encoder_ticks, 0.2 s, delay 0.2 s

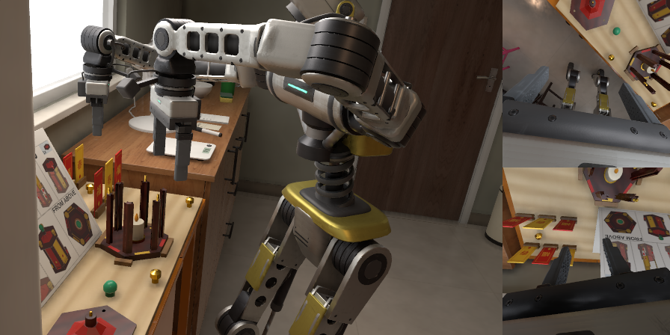R joints 71 57 -58 95 -99 106 -131, 460 -322 1007, 0 0 -100, 25 97 0, 50. L joints 117 29 -105 102 -67 84 -112, 417 88 1073, 0 0 -100, 0 -100 0, 110. Torso joints 432. Base. Camera 681 840 1373, -47 -81 -35, -88 45 12
2856,2695,1385,3132,923,3259,554,50,3377,2377,852,3203,1281,3005,777,110,432,0,0,2048

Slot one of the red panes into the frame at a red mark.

2829,2709,1388,3135,913,3237,711,29,3377,2376,852,3204,1281,3005,780,110,432,0,0,2048
